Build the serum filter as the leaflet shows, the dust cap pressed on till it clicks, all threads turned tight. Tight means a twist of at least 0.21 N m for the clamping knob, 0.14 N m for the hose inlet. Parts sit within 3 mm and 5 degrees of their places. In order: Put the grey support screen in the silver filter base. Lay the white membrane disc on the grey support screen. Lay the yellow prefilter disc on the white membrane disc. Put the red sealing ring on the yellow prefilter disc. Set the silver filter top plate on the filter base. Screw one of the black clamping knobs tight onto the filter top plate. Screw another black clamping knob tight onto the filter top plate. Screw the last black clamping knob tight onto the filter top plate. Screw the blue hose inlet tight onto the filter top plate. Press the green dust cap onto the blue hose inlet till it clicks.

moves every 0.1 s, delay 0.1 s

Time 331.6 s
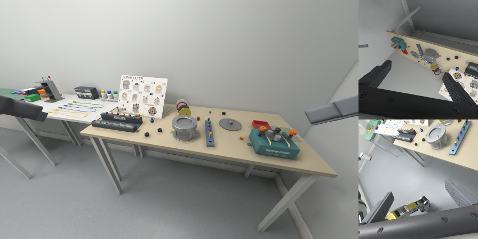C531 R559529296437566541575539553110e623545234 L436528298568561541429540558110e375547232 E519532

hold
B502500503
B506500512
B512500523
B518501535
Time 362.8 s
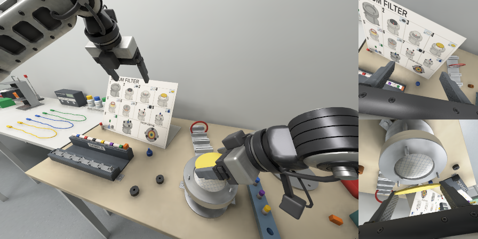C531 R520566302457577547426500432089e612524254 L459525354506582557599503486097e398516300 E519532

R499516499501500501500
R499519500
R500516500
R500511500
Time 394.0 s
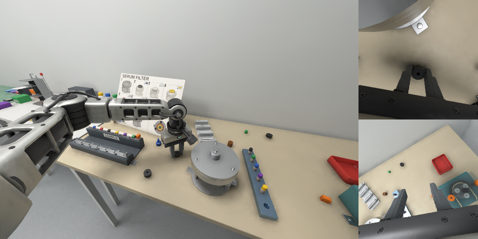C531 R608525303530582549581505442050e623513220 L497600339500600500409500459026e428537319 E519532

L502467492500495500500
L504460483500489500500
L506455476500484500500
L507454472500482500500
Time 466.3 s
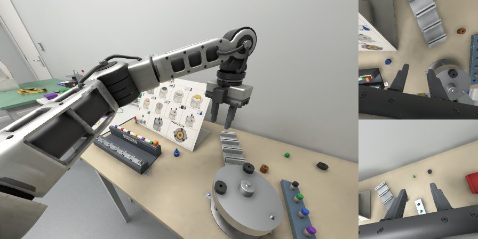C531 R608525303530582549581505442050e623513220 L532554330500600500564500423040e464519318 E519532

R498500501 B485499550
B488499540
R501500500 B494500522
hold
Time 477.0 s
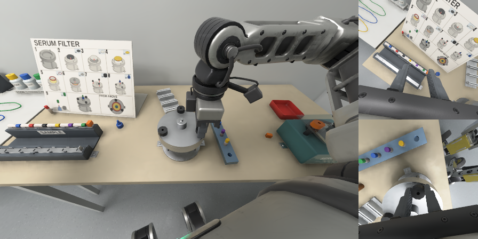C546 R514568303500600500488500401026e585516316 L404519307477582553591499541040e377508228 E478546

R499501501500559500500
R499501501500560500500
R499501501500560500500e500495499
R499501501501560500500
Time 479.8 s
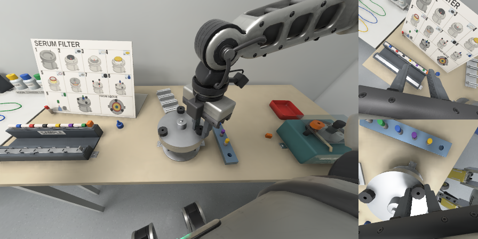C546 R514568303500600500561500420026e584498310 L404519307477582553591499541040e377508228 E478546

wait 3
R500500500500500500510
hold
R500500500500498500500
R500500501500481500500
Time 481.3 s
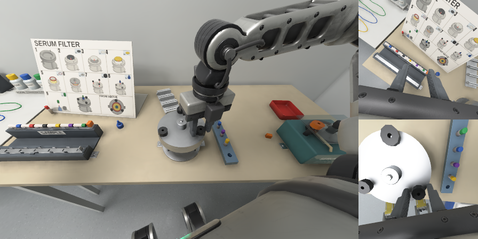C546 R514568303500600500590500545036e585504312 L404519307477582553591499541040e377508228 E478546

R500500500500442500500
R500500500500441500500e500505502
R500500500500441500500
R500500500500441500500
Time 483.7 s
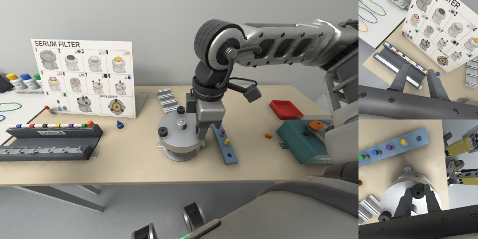C546 R514568303500600500502500400026e585518316 L404519307477582553591499541040e377508228 E478546

R500500501500542500500e500493498
R500500501500555500500
R500500501500559500500
R500500500500559500500
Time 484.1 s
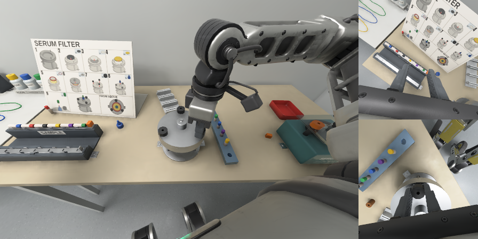C546 R514568303500600500453500412026e585516316 L404519307477582553591499541040e377508228 E478546

R500500500500559500500e500492498
R500500500500559500500
R500500500500559500500
R499500500500559500500e499492498
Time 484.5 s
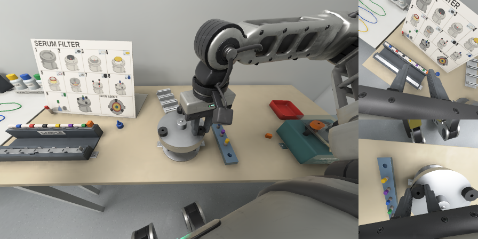C546 R514568303500600500402500480026e586513315 L404519307477582553591499541040e377508228 E478546

R499500500500559500500
R499500500500559500500
R499500500500559500500
R499500500500559500500e499492498
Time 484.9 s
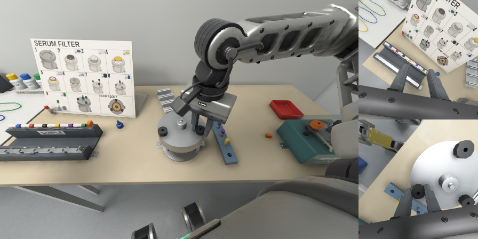C546 R515568303500600500421500562026e586511314 L404519307477582553591499541040e377508228 E478546

R498500500500559500500
R498500500500559500500
R498500501500559500500e499493498
R498500501501559500500
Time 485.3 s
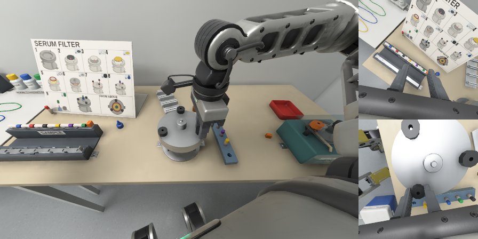C546 R515568303500600500497500600026e585508314 L404519307477582553591499541040e377508228 E478546

R498500501501559500500
R498500501501559500500e499493499
R498500501501558500500
R498500502501558500500e499490497
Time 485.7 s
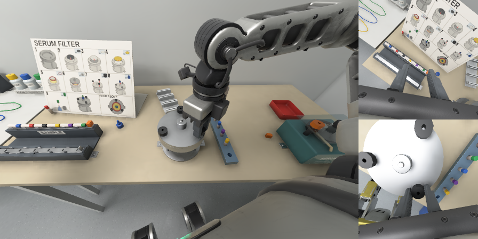C546 R515568303500600500574500567026e585505313 L404519307477582553591499541040e377508228 E478546

R499500502501559500500
R499500502501559500500
R499500502501559500500e498490497
R499500502501559500500
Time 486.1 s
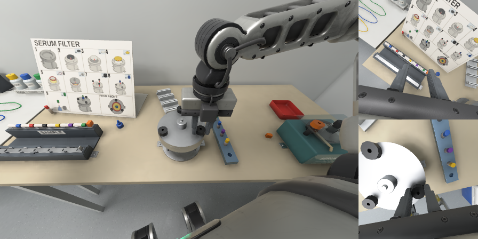C546 R515568303500600500599500487026e585502311 L404519307477582553591499541040e377508228 E478546

R499500502501558500500
R500500502501540500500
hold
hold
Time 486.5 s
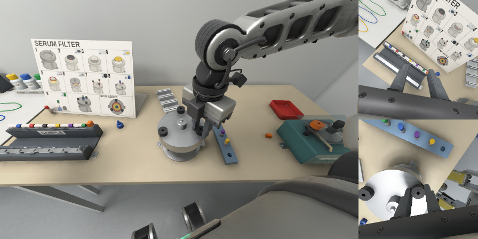C546 R514569303500600500562500422026e585499310 L404519307477582553591499541040e377508228 E478546

hold
R500500501501500499510
hold
R500500501500500500500
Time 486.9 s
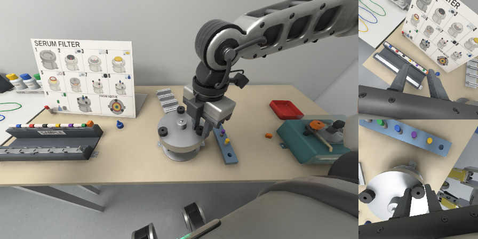C546 R514568303500600500560500420036e585499310 L404519307477582553591499541040e377508228 E478546

hold
R500500500500491500500e500498499
R500500500500468500500
R500500500500449500500
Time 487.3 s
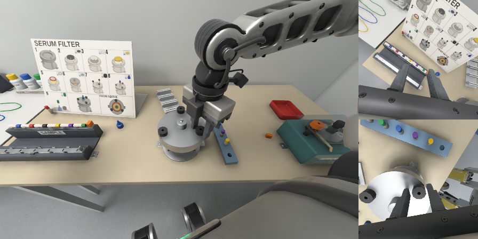C546 R514568303500600500564500423036e585499310 L404519307477582553591499541040e377508228 E478546

R500501500500443500500
R500501500500442500500e500506503
R500500500500441499500
R500500500500441500500
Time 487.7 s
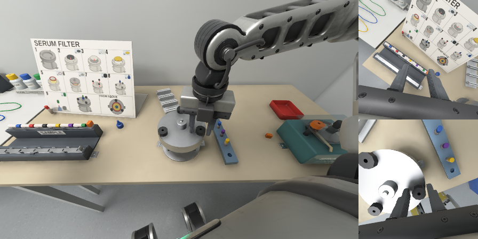C546 R514569303500600500600500491036e585502312 L404519307477582553591499541040e377508228 E478546

R500500500500441500500
R500500500500441500500e501506502
R500500500500441500500
R500500500500441500500
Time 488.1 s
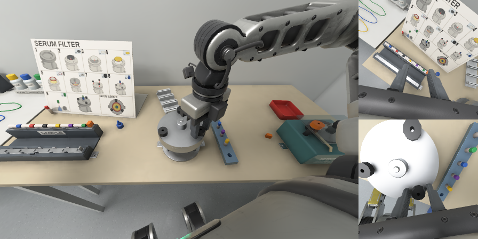C546 R514569303500600500570500571036e585506313 L404519307477582553591499541040e377508228 E478546

R500500500500441500500e500506502
R500500499500441500500
R500500500500441500500
R500500500500442500500e500504501
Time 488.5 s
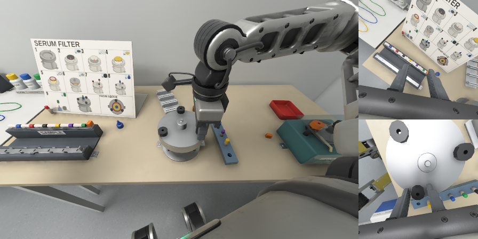C546 R514568303500600500491500600036e585509314 L404519307477582553591499541040e377508228 E478546

R500500500500442500500
R500500500500441499500
R500500500500441499500
R500500500500441500500e500505501
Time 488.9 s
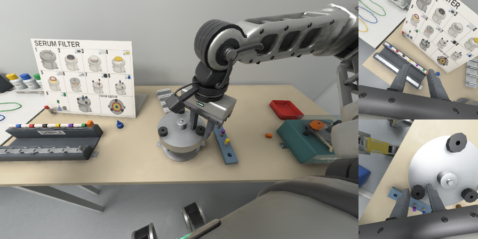C546 R514568303500600500418500558036e585511315 L404519307477582553591499541040e377508228 E478546

R500500500500441500500
R500500500500441500500
R500500500500441500500e500504501
R500500500500441499500
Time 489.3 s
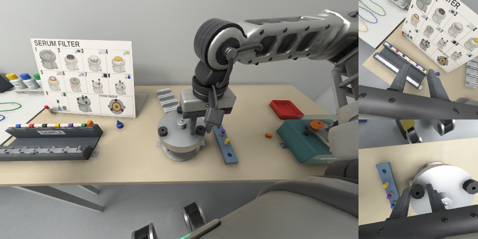C546 R514568303500600501403500474036e585514315 L404519307477582553591499541040e377508228 E478546

R500500500500442499500
R500501500500442500500e500506501
R500500500500441500500
R500500500500450500500
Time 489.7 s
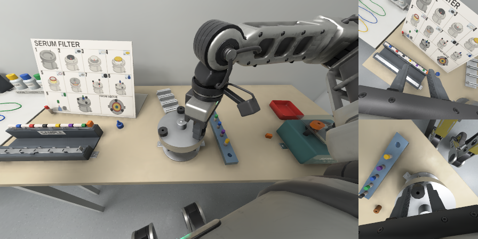C546 R514569303500600500457500410036e585516316 L404519307477582553591499541040e377508228 E478546

R500500500500472500500
R500500500500491500464
R500500500
hold
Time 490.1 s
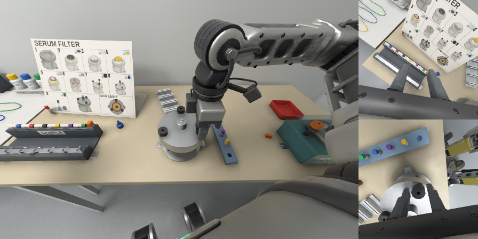C546 R514569303500600500502500400034e585518316 L404519307477582553591499541040e377508228 E478546

hold
R500500501500510500500
R500500501500532500500e500493498
R500500501500551500500
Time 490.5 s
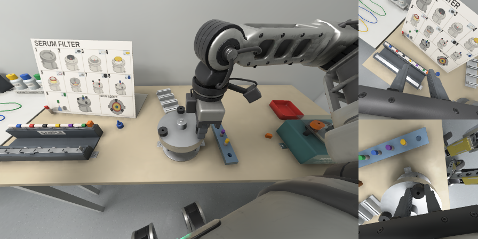C546 R514569303500600500497500400026e585518317 L404519307477582553591499541040e377508228 E478546

R500500501500558500500
R500500500500559500500
R500500500500559500500e500492498
R500500500500559500500
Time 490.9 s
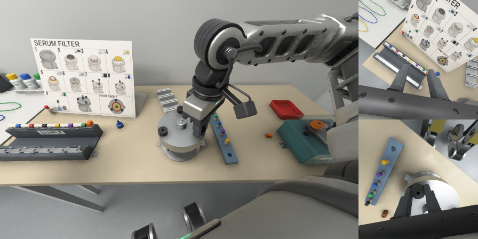C546 R514568303500600500426500432026e585515316 L404519307477582553591499541040e377508228 E478546

R500500500500559500500
R499500500500559500500
R499500500500558500500e500491498
R499500500500558500500
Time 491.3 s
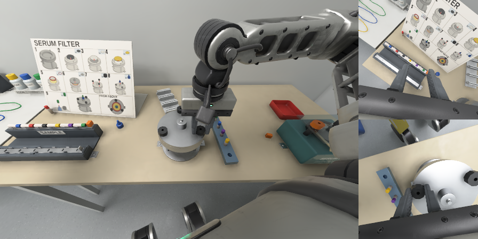C546 R514568303500600500401500513026e585513315 L404519307477582553591499541040e377508228 E478546

R499500500500559500500
R499500500501559500500
R498500500501559500500e499492499
R498500500501559501500
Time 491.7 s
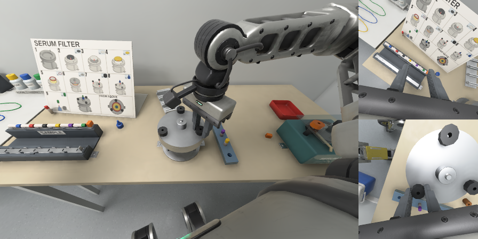C546 R515569303501600500445500584026e585510314 L404519307477582553591499541040e377508228 E478546

R498500500501559501500
R498500501501559501500e500492497
R498500501501559501500
R498500501501559501500
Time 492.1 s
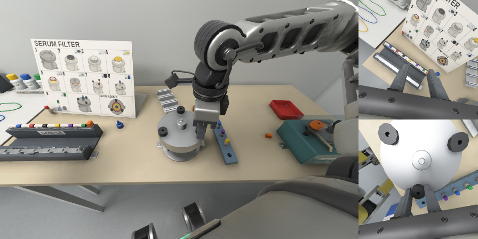C546 R515569303501600500529500596026e585507313 L404519307477582553591499541040e377508228 E478546

R498500501501559500500e499492498
R498500501501558500500
R498500502501559500500
R499500502501559500500e498490497
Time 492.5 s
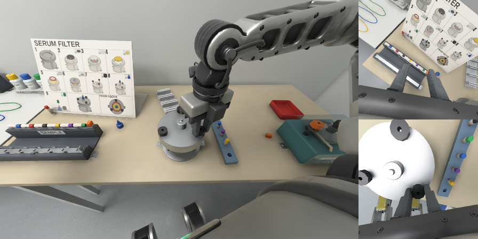C546 R515568303500600500592500540026e585504312 L404519307477582553591499541040e377508228 E478546

R499500502501559500500
R499500502501559500500
R499500502501559500500e497490496
R499500502501550500500
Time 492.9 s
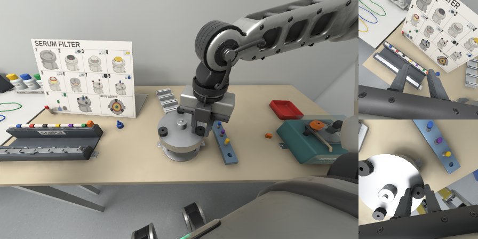C546 R514569303500600500589500455026e585501311 L404519307477582553591499541040e377508228 E478546

R500500502501528500500
hold
hold
R500500501501500500510
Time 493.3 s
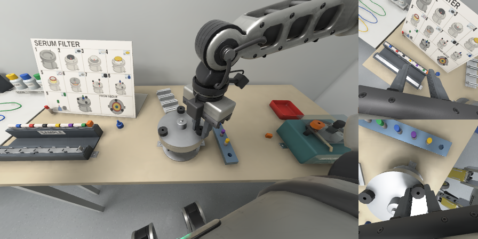C546 R514569303500600500560500420026e585499310 L404519307477582553591499541040e377508228 E478546

hold
R500500501500498500500
R500500500500480499500
R500500500500457499500
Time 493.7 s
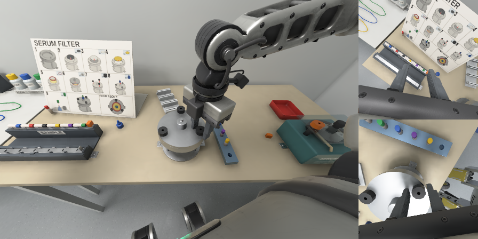C546 R514569303500600500560500420036e585499310 L404519307477582553591499541040e377508228 E478546

R500500500500444500500e501507503
R500500500500441500500
R500500500500441500500
R500501500500441500500e501508503
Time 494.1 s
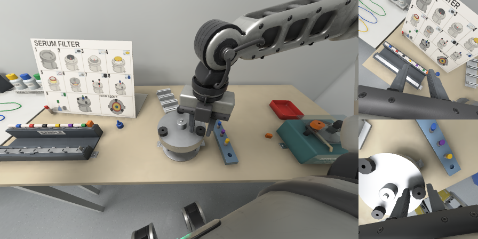C546 R514569303500600500598500481036e585502312 L404519307477582553591499541040e377508228 E478546

R500500500500441500500
R500500500500441500500
R500500500500442500500e501506502
R500500500500442500500
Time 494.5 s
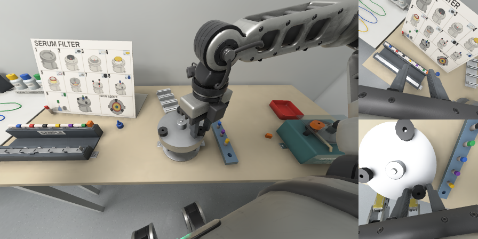C546 R514569303500600500578500563036e585506313 L404519307477582553591499541040e377508228 E478546

R500500500500441500500
R500501500500441500500e500507502
R500500500500441500500
R500500500500441499500
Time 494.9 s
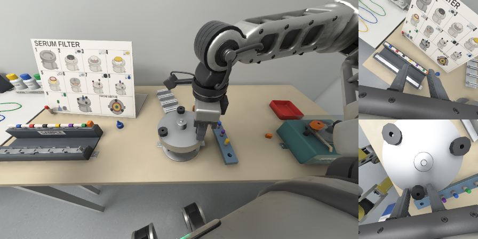C546 R514569303500600500502500600036e585509314 L404519307477582553591499541040e377508228 E478546

R500500500500441500500e500504501
R500500500500441500500
R500500500500441500500
R500500500500442499500
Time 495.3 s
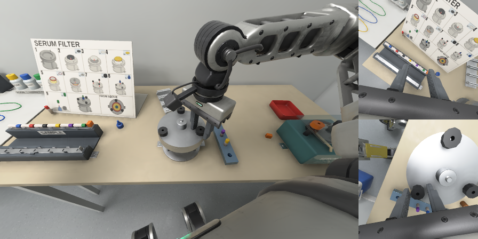C546 R514569303500600500425500566036e586511315 L404519307477582553591499541040e377508228 E478546

R500500500500442500500e500504501
R500500500500441500500
R500500500500441500500
R500500500500441499500e499505502
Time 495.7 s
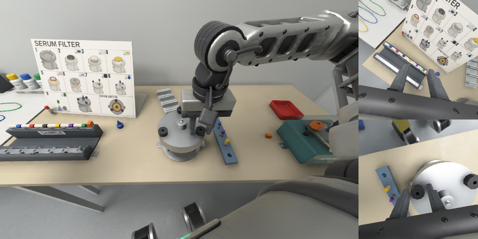C546 R514569303500600501401500485036e585514315 L404519307477582553591499541040e377508228 E478546

R500500501500441499500
R500500500500441500500
R500500500500441500500e500505501
R500500500500443500500
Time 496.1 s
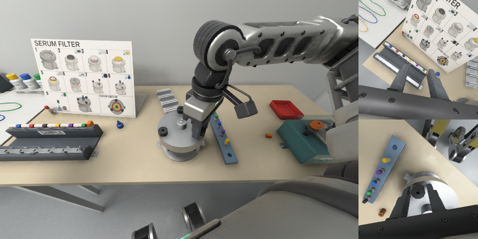C546 R514569303500600500448500415036e585516316 L404519307477582553591499541040e377508228 E478546

R500500500500461499500
R500500500500484499464
R500500500
hold
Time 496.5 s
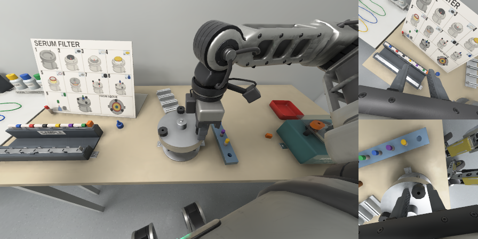C546 R514569303501600500502500400036e585518317 L404519307477582553591499541040e377508228 E478546

hold
R500500501500502501500
R500500501500520501500e502496498
R500500501501543500500
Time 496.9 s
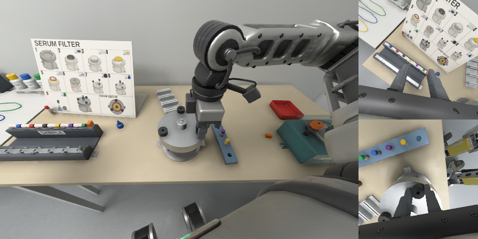C546 R514569303500600500498500400027e585518317 L404519307477582553591499541040e377508228 E478546

R500500501500556500500
R500500501500559500500e501493498
R500500500501559500500
R500500500501559500500
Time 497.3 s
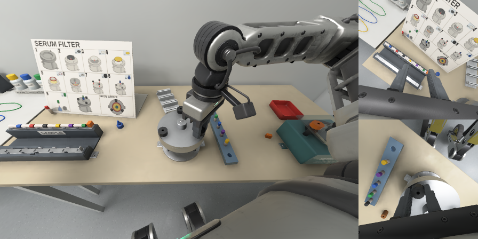C546 R514569303500600500426500432027e585516316 L404519307477582553591499541040e377508228 E478546

R500500500500559500500e500494498
R500500500500559500500
R499500500500559500500
R499500500500559500500e499494499
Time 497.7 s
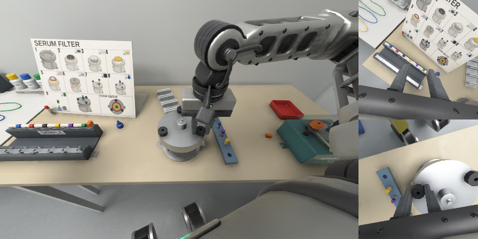C546 R515569303500600500401500513027e586513315 L404519307477582553591499541040e377508228 E478546

R499500500500558500500
R499500500500558500500e499492498
R498500500501559500500
R498500500501559500500
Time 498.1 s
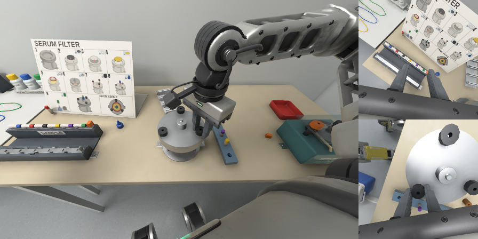C546 R515569303500600500445500584027e586511314 L404519307477582553591499541040e377508228 E478546

R498500500500559501500e499493497
R498500501501559501500
R498500501501559501500
R498500501501559501500e499493498
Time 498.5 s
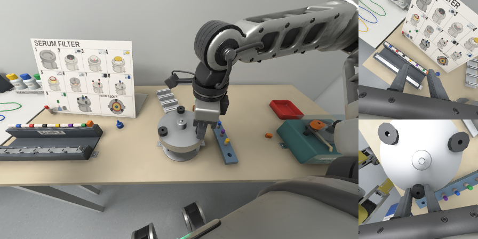C546 R515569303501600500529500596027e585508314 L404519307477582553591499541040e377508228 E478546

R498500501501559501500
R498500502501559500500
R498500502501559500500e498491497
R498500502501559500500
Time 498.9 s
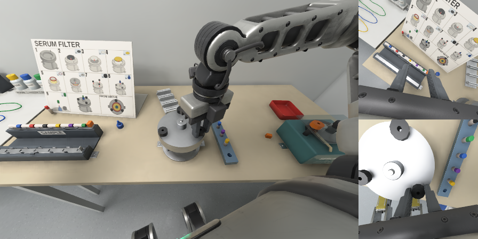C546 R515569303500600499592500540027e585506313 L404519307477582553591499541040e377508228 E478546

R499500502501559500500
R499500502501559500500e498490497
R499500502501559500500
R499500502501557500500
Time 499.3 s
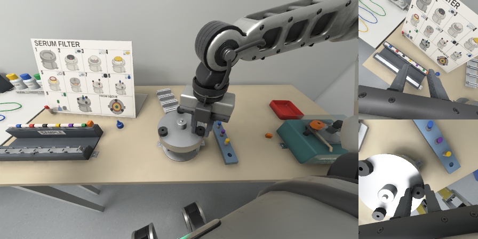C546 R514569303500600500590500456027e585502311 L404519307477582553591499541040e377508228 E478546

R500500502501540499500
R500500502501517499500
hold
hold
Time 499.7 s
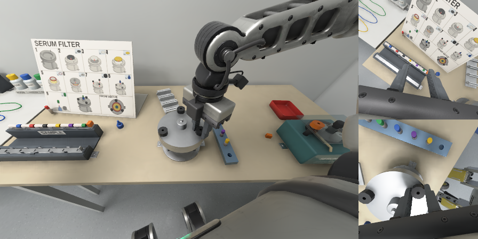C546 R514569303500600500560500420027e585500311 L404519307477582553591499541040e377508228 E478546

R500500502501500500510
hold
hold
hold
